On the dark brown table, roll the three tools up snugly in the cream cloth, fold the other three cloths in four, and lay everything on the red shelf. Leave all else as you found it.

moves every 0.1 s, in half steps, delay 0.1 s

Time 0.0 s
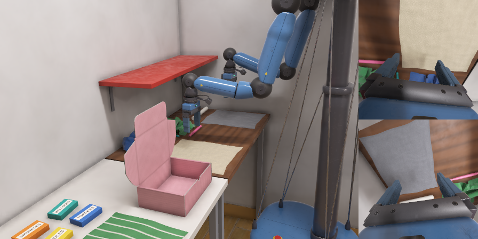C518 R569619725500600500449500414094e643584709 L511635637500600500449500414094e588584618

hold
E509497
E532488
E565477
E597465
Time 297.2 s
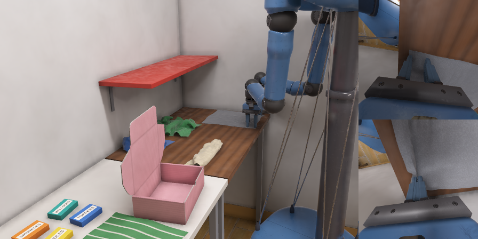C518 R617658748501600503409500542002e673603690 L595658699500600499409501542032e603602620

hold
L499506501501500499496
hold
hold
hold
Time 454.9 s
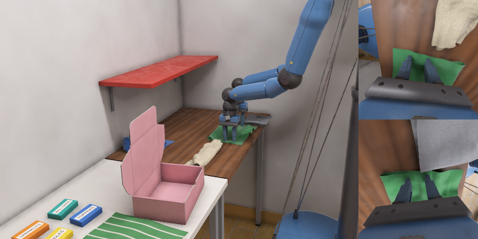C518 R578657703501600500591500458036e649569685 L557657647500600500409501541035e613570597

R500508500 L500506500
hold
hold
hold
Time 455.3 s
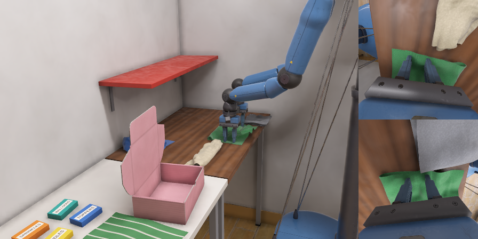C518 R578658703501600500591499458036e648568685 L557658647500600500409500542035e612569597

R500508500499500503493 L502506499500500500494
hold
hold
R500508500500500500504
L500506500
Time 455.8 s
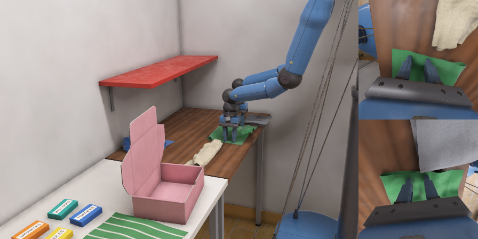C518 R578658703500600500591500458030e649568685 L557658647500600500409500542029e613569597

hold
R501508502501500502494 L500506500500500500494
hold
hold
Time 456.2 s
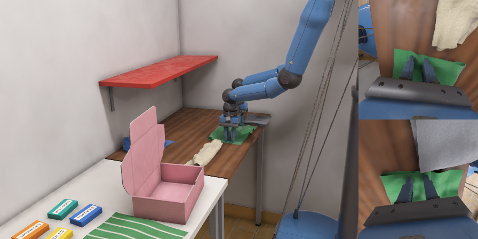C518 R578658703500600500591500458031e649568685 L557658647500600500409500541024e613569597

hold
hold
R498508501
R498508501500500500493 L500506500500500500493
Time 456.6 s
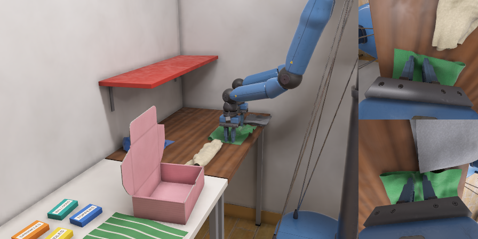C518 R578658703500600500591500458025e649569685 L557658647500600500409500542024e613569597

hold
hold
hold
R501508502500500500493 L500506500499500498494
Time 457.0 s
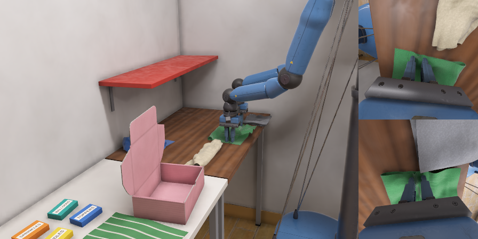C518 R578658703500600500591500458019e649568685 L558658647499600500409499541018e613569597

hold
hold
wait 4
R498502501 L498502501
hold
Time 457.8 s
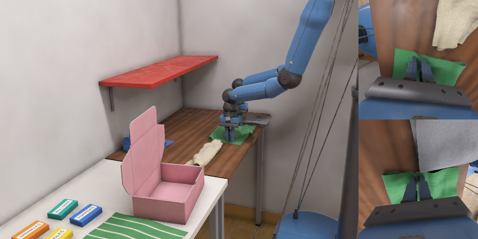C518 R578658703500600500591500458012e649569685 L558658647500600500409500541013e612569597

L498502501
hold
hold
R500500500
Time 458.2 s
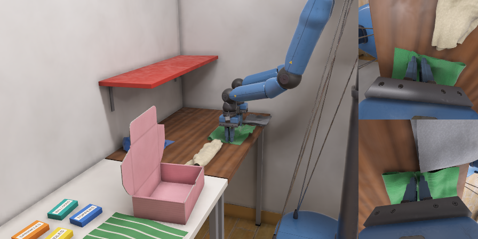C518 R578658703500600500591500458012e649568685 L557658647500600500409500541013e612569598

hold
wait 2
R500500500500500500504 L500502500500500500504
hold
hold
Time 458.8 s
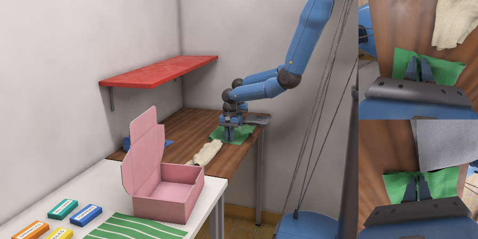C518 R578658703500600500591500458012e649569685 L557658647500600500409500541013e612569598

hold
R500502500500500500492 L500502500500500500493
R500502500500500500492 L502502499500500500492
R500500500500500500492 L502502499500500500492
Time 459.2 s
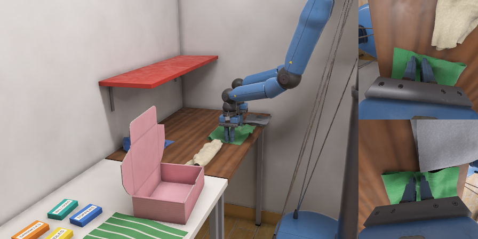C518 R578658703500600500591500458014e649569685 L557658647500600500409500541017e612569598

L502502499500500500492
R500502500500500500495 L502502499500500500495
hold
L501502497500500500495
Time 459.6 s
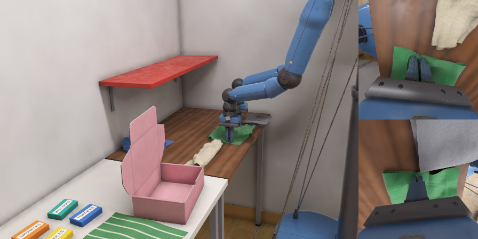C518 R578658703500600500591500459003e649569685 L557658647500600500409500541007e613569597

hold
hold
hold
hold
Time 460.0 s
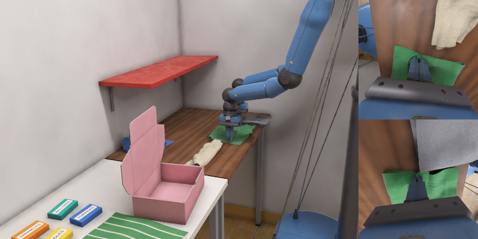C518 R578658703500600500591500459003e649568685 L557657647500600500409500541006e613569597

R498500501
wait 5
R498502501
hold
hold
R498500501 L501504497
R498496501 L501502497
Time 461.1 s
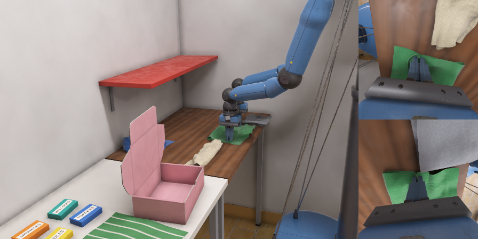C518 R578658703500600500591500459003e649568685 L557657647500600500409500541006e613569597

R498490501 L501496497499500498490
R498486501 L499490498
R500482500 L499484498
R500478500 L500478500500502500500
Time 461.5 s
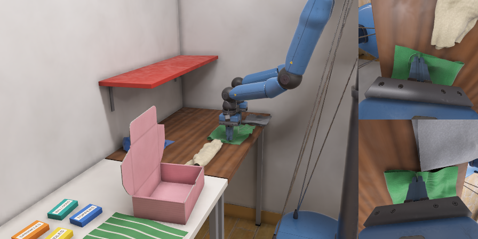C518 R577656703500600500591500459002e649569685 L557656647500600500409500541002e613570597

R500478500 L500480500
R500480500 L498482501
R500486500 L498488501
R498494501 L500494500
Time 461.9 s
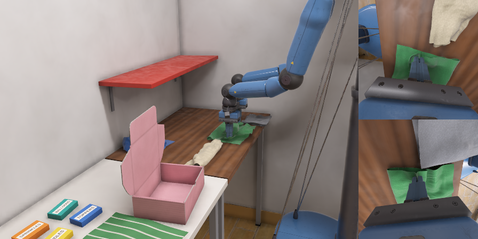C518 R577651704500600500591500459002e651569684 L557651647500600500409500542002e614570596

R498498501 L500496500
hold
hold
hold
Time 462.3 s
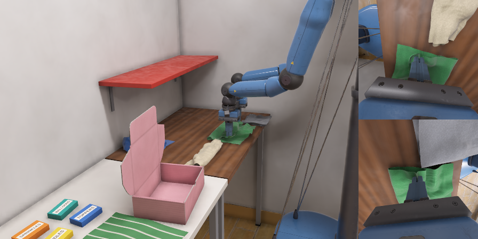C518 R577650704500600500591500459002e651569684 L557651647500600500409501542002e614570596

hold
R502498499
hold
R502500499
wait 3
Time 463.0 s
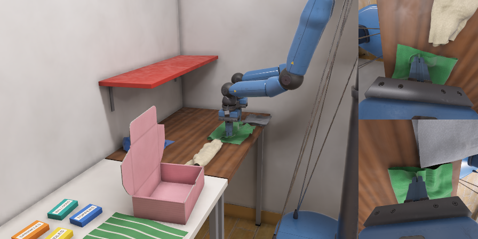C518 R577650704500600500591500459002e651569684 L557651647500600500409500542002e614570596

R500496500 L500496500
R502490499 L500492500499500498500
R504482498499502498500 L501486497498500496500
R505476497498502496500 L501480497498500496500
R507476497497500495500 L501478497497500495500
